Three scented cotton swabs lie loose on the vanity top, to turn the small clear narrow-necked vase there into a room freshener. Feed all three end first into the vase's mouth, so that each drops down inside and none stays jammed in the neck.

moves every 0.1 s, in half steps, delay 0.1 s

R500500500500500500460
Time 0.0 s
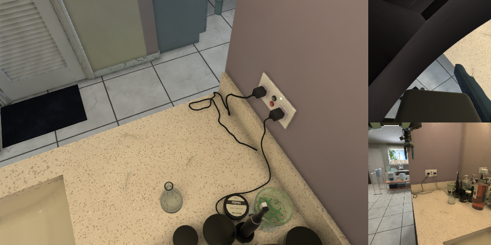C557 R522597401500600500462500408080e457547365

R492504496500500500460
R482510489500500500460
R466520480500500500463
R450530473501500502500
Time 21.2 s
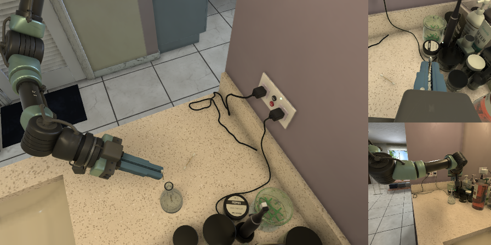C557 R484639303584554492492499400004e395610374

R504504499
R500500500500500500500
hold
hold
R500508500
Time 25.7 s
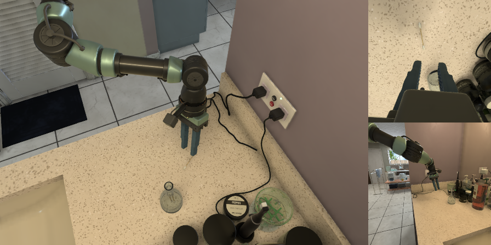C557 R499666332494596473570485431026e430593361

R508524516486484528500
R507526514488484527500
R505526513489486523500
R503528509493490515500
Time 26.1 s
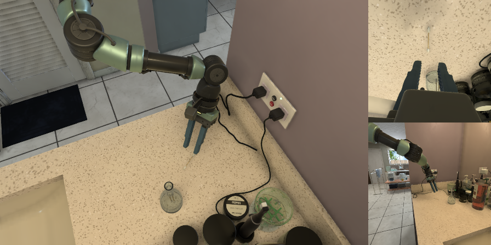C557 R500672336476588460582496442026e444593365

R503528508496496508500
R502518506499498503500
hold
hold
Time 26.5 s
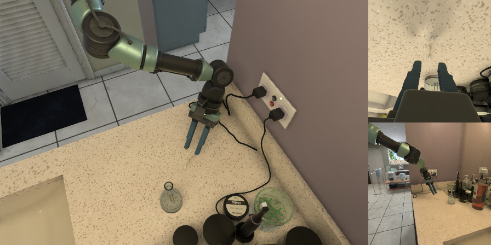C557 R501677338471585455584500446026e449595369

hold
R499514498
R501528496
R499540498
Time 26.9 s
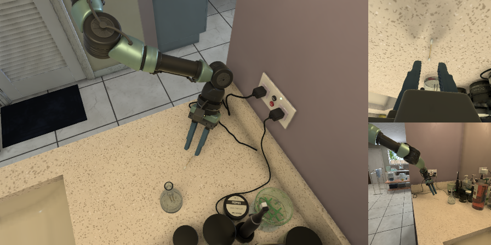C557 R501679337472585455585500447026e450595369

R500546500500502500500
R500538500
R500524500
R500510500
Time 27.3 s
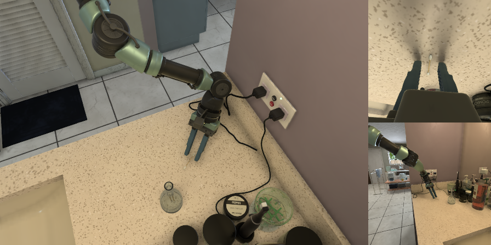C557 R501688337471585456584500446026e453599373

hold
hold
R500500500500500500474
hold
hold
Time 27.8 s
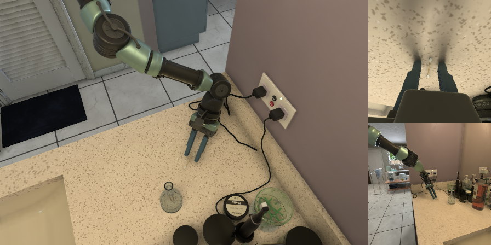C557 R501689337471585456584500446026e453600374

hold
hold
hold
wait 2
R500484500499500498500
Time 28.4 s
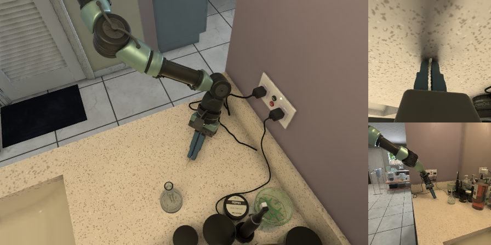C557 R501689337471585456584500446004e453600374

R501468497502502495500
R500462494506508487500
R500460494510512480500
R501458491512514475500
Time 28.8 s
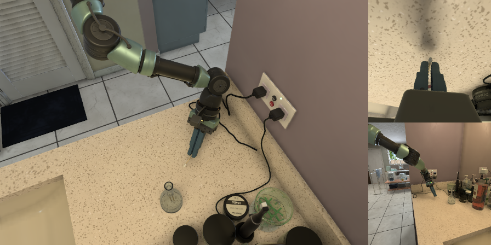C557 R501682336476588459582496443004e449597370

R502458489514516472500
R500460487516518471500
R499458485516518471500
R497460486516518471500
